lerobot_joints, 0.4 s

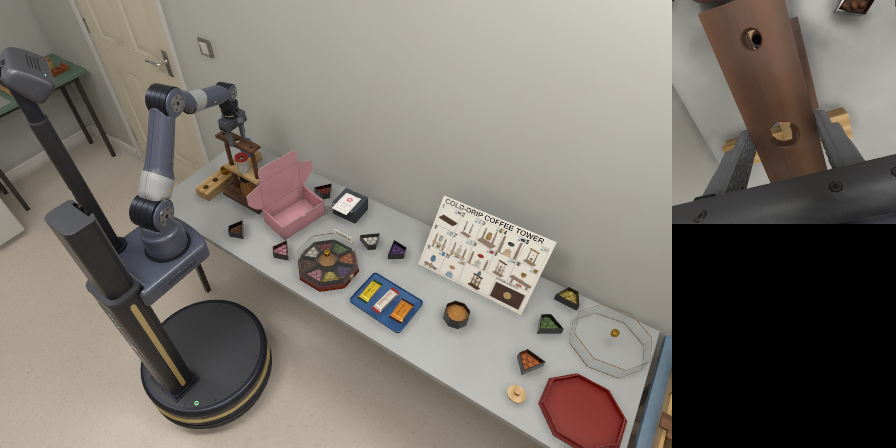R joints -15 42 68 0 70 105, 569 138 332, 0 0 -100, -100 -1 0, 58. Torso joints 573. Base. Camera -396 -1168 1476, 53 43 -73, 61 -80 -4
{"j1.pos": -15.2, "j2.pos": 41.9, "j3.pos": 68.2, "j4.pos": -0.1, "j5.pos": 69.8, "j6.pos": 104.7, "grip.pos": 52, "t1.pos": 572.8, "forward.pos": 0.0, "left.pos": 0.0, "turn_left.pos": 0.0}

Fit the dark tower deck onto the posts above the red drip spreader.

{"j1.pos": -15.2, "j2.pos": 43.1, "j3.pos": 69.7, "j4.pos": -0.2, "j5.pos": 66.9, "j6.pos": 104.7, "grip.pos": 44, "t1.pos": 572.9, "forward.pos": 0.0, "left.pos": 0.1, "turn_left.pos": 0.0}
